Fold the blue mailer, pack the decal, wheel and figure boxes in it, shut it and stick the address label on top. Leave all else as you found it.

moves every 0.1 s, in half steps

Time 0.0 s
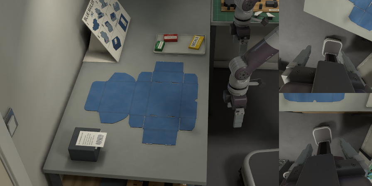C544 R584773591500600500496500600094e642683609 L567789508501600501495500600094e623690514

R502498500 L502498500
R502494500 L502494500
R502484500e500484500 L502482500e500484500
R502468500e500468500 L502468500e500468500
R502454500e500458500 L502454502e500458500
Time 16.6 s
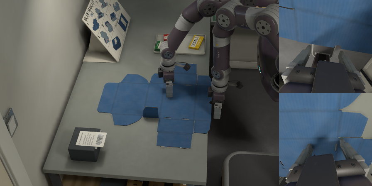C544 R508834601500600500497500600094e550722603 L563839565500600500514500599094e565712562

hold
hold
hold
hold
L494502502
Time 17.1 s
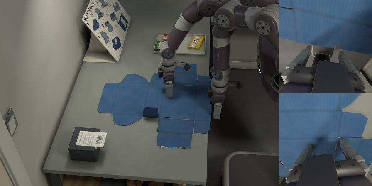C544 R508834601500600500497500600094e550723603 L562839565500600500514500599094e565712562

L492502501
L494502502
hold
hold
hold
L482500503
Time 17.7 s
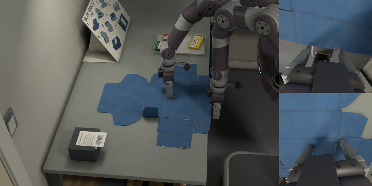C544 R508834601500600500497500600094e550723603 L561840565500600500514500599094e565712562

R504526500 L468498504
L472490502
L480480504
L483470507
R508526501 L483462509
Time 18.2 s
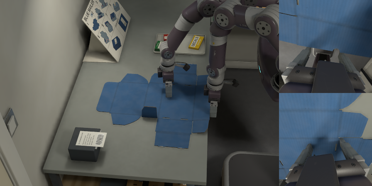C544 R507834601499600500498500600094e550723603 L558835565501600499515501599094e563709560

L477456508
L467454510
L455456511
L445462512
L431470513
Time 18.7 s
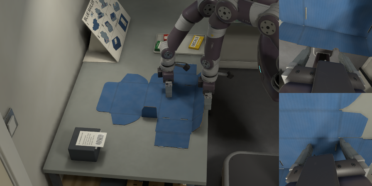C544 R507834601499600500498500600094e550723603 L550824566501600500516500599094e563699556

L419480514
L421496512
L427506510
L435518509
L441528510
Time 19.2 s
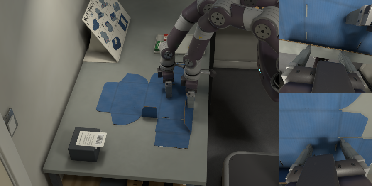C544 R507834601499600500498500600094e550723603 L533825569501600500515500599094e557702553

L455536507
L467540506
L478540502
L480544502
L484540501
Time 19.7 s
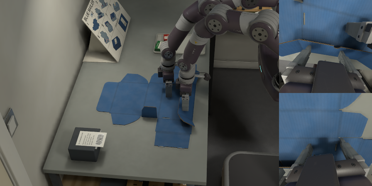C544 R507834601498600500498500600094e550723604 L528830570500600500515500599094e553710553

L490532501
R492506501500500498500 L492504501500500498500
hold
hold
hold
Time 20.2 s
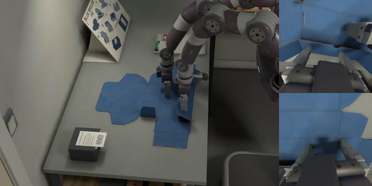C544 R506834601499600500498500600094e550723603 L527830570501600500515499599094e553709553

hold
hold
hold
R502512500 L523492490500502502460
R502520500 L548480482500502502486
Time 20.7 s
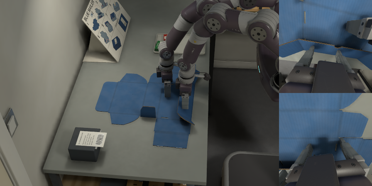C544 R506834601499600500498500600094e550723603 L529828569500600500516500599063e554708553

L572482471500502502500
L581492460500502500472
L563508437
L537520415498500498460
L516528401498498498470
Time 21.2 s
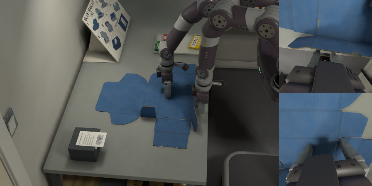C544 R506834601499600500498500600094e550723603 L544829553499600500517500599022e557702548

L504528398498500500465
L495526409500500500500
L492522425
L492514453
L492506477498500500500
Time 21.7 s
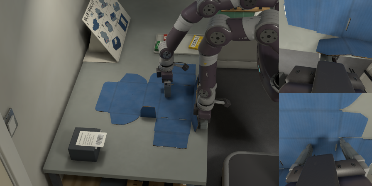C544 R506834601499600500498500600094e550723604 L544834535500600501516499599000e551707533

hold
L496500500
hold
hold
L472504502
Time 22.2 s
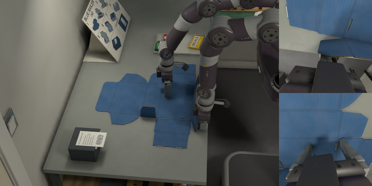C544 R506834601499600500498500600094e550723604 L543835534500600500517500599000e553707532

L448508502
L434508499
L432502497500502500500
L431500509500516500500
L436498527500530500500
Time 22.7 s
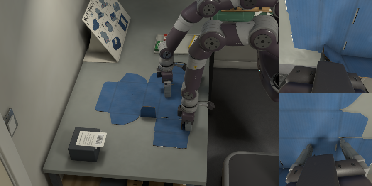C544 R506834601499600500498500600094e550723604 L526836536500600500524500597000e546711531

L444498548500538500500
L459498563500540502500
L481500569500540502500
L503500568500538500500
L518500558500538500500
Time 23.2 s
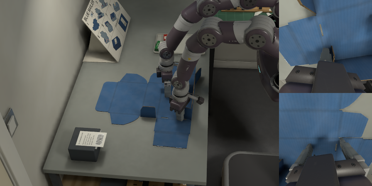C544 R506834601499600500498500600094e550723604 L520836552500600500556500583000e546714540

L523500544500538500500
L528500530500538500500
L532500523502538500500
L531502516502538500500
L525500510500538500500
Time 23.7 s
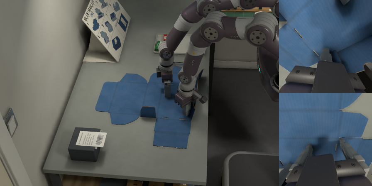C544 R506834601499600500498500600094e550723604 L528836558499600500582500558000e550713547

L516500503500540498500
L502498502500540498500
L471496506498538498500
L439492511498538500500
L419492514500538500500
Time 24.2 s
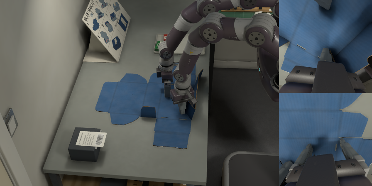C544 R506834601499600500498500600094e550723604 L521835560500600500597500525000e549714547

L417492514500538500540
L436498521500538500540
L462502531500538502540
L475504536500538502540
L479506535500536502540
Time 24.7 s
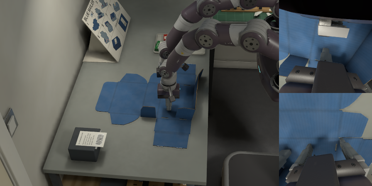C544 R506834601499600500498500600094e550723603 L508835567500600500600500490006e546721548

L486514523500524500540
R502516500500500502460 L495520508500508500540
R506496502500500502460 L498518500502500502540
R512472507500502500460 L506522496500500500533
R528448522500508500460
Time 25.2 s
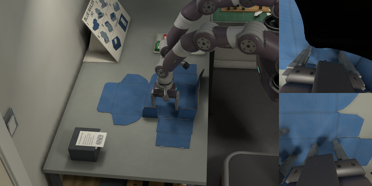C544 R508831602499600500499500600040e550720604 L505837570501600500598499483093e545725550

R547434538500516502460e511456513 Le481498511
R559432545500522500476
R565436545498522500500 L514522495
R575450540498516498500
R586464533500510498500
